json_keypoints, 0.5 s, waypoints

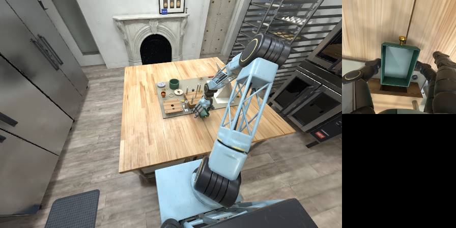R 646 -273 961, 0 0 -100, -14 99 0, 80, tips 0 -55 176, 30 95 176, 0 49 178, -30 95 176. Base. Camera 15 186 1793, 62 -14 -77, -22 -98 0
{"arm": {"points": [646.2, -273.6, 1081.0, 653.0, -322.8, 960.8, 638.8, -223.4, 961.2], "thumb": [0.0, -55.1, 175.9], "index": [30.3, 95.1, 176.4], "middle": [0.0, 48.6, 177.8], "ring": [-30.3, 94.6, 176.2]}, "base": [0.0, 0.0, 0.000]}

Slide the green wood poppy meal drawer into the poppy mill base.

{"arm": {"points": [670.6, -271.3, 1079.3, 678.4, -313.7, 959.4, 666.3, -229.0, 959.3], "thumb": [0.0, -22.3, 169.8], "index": [30.3, 94.8, 176.6], "middle": [0.0, 0.7, 163.8], "ring": [-30.3, 95.5, 175.9]}, "base": [0.2, 0.0, 0.000]}
